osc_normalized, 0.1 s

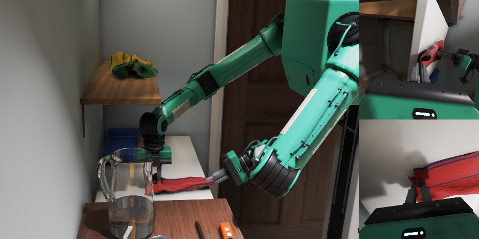R 586 -40 18, -3 -1 -100, -100 0 3, 15. L 393 -49 11, 87 0 -50, 50 0 87, 4. Base. Camera 640 1175 618, -10 -95 -30, -99 10 2

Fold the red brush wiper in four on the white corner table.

[0.043, 0.004, 0.000, 0.000, 0.000, 0.000, 0.78, 0.000, 0.000, 0.000, 0.000, 0.000, 0.000, 0.92, 0.000, 0.000, 0.000]
